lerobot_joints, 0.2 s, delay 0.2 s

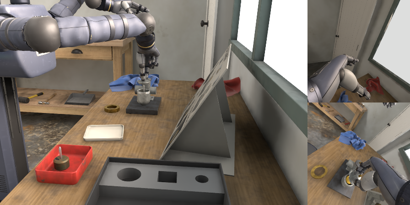R joints 95 36 -91 84 121 -66 -49, 553 -82 139, 0 0 -100, -2 100 0, 11, tips 15 32 124, 24 57 126, 6 59 125, -11 43 56, -22 41 52. L joints -24 133 49 142 54 -93 173, 489 242 346, 86 -15 -50, -29 -93 -23, 96, tips 15 12 123, 21 -106 124, 4 -106 125, -13 -107 122, -28 -104 102. Torso joints 575. Base. Camera 719 -1099 396, -12 94 -33, 99 13 1
{"right_j1.pos": 94.8, "right_j2.pos": 35.9, "right_j3.pos": -90.8, "right_j4.pos": 83.6, "right_j5.pos": 120.9, "right_j6.pos": -66.3, "right_j7.pos": -48.7, "right_grip.pos": 11, "right_thumb_x.pos": 15.2, "right_thumb_y.pos": 32.5, "right_thumb_z.pos": 124.2, "right_index_x.pos": 23.8, "right_index_y.pos": 57.5, "right_index_z.pos": 125.5, "right_middle_x.pos": 6.4, "right_middle_y.pos": 59.0, "right_middle_z.pos": 125.3, "right_ring_x.pos": -10.5, "right_ring_y.pos": 42.7, "right_ring_z.pos": 56.5, "right_little_x.pos": -21.7, "right_little_y.pos": 41.1, "right_little_z.pos": 51.6, "left_j1.pos": -24.4, "left_j2.pos": 133.5, "left_j3.pos": 48.6, "left_j4.pos": 142.1, "left_j5.pos": 54.2, "left_j6.pos": -93.0, "left_j7.pos": 172.9, "left_grip.pos": 100, "left_thumb_x.pos": 15.0, "left_thumb_y.pos": 12.0, "left_thumb_z.pos": 123.1, "left_index_x.pos": 21.1, "left_index_y.pos": -105.6, "left_index_z.pos": 124.2, "left_middle_x.pos": 4.0, "left_middle_y.pos": -106.2, "left_middle_z.pos": 125.3, "left_ring_x.pos": -12.6, "left_ring_y.pos": -106.9, "left_ring_z.pos": 121.5, "left_little_x.pos": -28.1, "left_little_y.pos": -104.4, "left_little_z.pos": 102.2, "t1.pos": 575.0, "forward.pos": 0.0, "left.pos": 0.0, "turn_left.pos": 0.0}

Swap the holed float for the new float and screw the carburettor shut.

{"right_j1.pos": 98.0, "right_j2.pos": 30.5, "right_j3.pos": -95.0, "right_j4.pos": 82.4, "right_j5.pos": 114.8, "right_j6.pos": -69.9, "right_j7.pos": -43.2, "right_grip.pos": 0, "right_thumb_x.pos": 16.2, "right_thumb_y.pos": 40.5, "right_thumb_z.pos": 122.2, "right_index_x.pos": 22.9, "right_index_y.pos": 52.9, "right_index_z.pos": 123.9, "right_middle_x.pos": 6.3, "right_middle_y.pos": 56.4, "right_middle_z.pos": 124.0, "right_ring_x.pos": -10.8, "right_ring_y.pos": 42.9, "right_ring_z.pos": 56.2, "right_little_x.pos": -20.9, "right_little_y.pos": 40.3, "right_little_z.pos": 52.3, "left_j1.pos": -24.5, "left_j2.pos": 133.8, "left_j3.pos": 48.7, "left_j4.pos": 142.0, "left_j5.pos": 54.4, "left_j6.pos": -93.1, "left_j7.pos": 173.0, "left_grip.pos": 100, "left_thumb_x.pos": 15.0, "left_thumb_y.pos": 11.9, "left_thumb_z.pos": 123.1, "left_index_x.pos": 21.1, "left_index_y.pos": -105.6, "left_index_z.pos": 124.2, "left_middle_x.pos": 3.9, "left_middle_y.pos": -106.2, "left_middle_z.pos": 125.3, "left_ring_x.pos": -12.6, "left_ring_y.pos": -106.9, "left_ring_z.pos": 121.5, "left_little_x.pos": -28.1, "left_little_y.pos": -104.4, "left_little_z.pos": 102.2, "t1.pos": 575.0, "forward.pos": 0.0, "left.pos": 0.0, "turn_left.pos": 0.0}
